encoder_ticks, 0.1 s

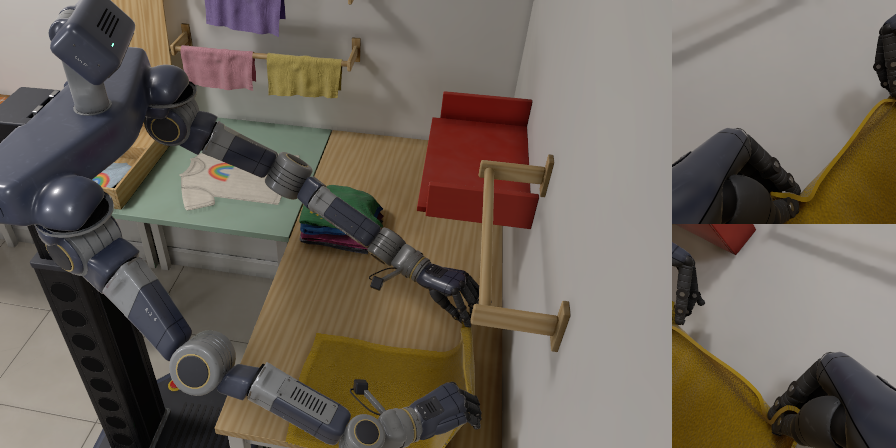R joints 22 62 -35 14 125 -47 -104, 782 -240 963, 57 39 -72, 60 40 69, 0, tips 12 43 125, 22 51 126, 1 52 128, -13 47 122, -28 49 110. L joints 5 60 -67 32 20 7 34, 781 -18 964, 60 -34 -72, -63 36 -69, 0, tips 14 -39 125, 22 -51 126, 3 -48 126, -12 -47 122, -28 -88 110. Torso joints 640. Base. Camera 661 -944 1982, -13 75 -64, 99 17 0
2301,2752,1646,2208,3473,1512,866,0,12,43,125,22,51,126,1,52,128,-13,47,122,-28,49,110,2100,2726,1282,2410,2278,2129,2438,0,14,-39,125,22,-51,126,3,-48,126,-12,-47,122,-28,-88,110,640,0,0,2048

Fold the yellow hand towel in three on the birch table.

2304,2752,1646,2212,3472,1516,869,0,19,81,107,19,29,115,5,37,120,-13,48,122,-28,49,109,2102,2726,1284,2411,2278,2127,2436,0,20,-73,106,19,-31,116,5,-37,120,-12,-48,122,-28,-89,110,640,0,0,2048
